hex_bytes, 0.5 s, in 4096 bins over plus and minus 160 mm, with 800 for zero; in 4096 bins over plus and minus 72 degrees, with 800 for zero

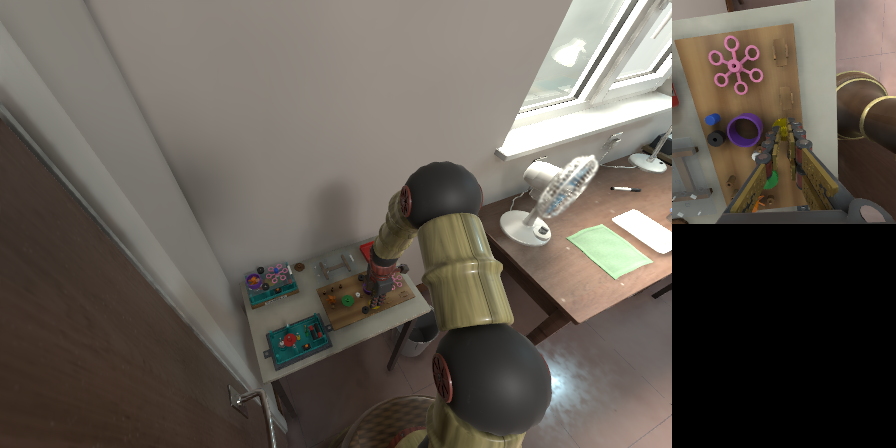R 139 945 494, 0 100 -1, 32 -1 -95, 9. Camera 978, 0 74 67, 100 0 0

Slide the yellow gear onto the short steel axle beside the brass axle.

7EC7FE7517FC7FF800FFF
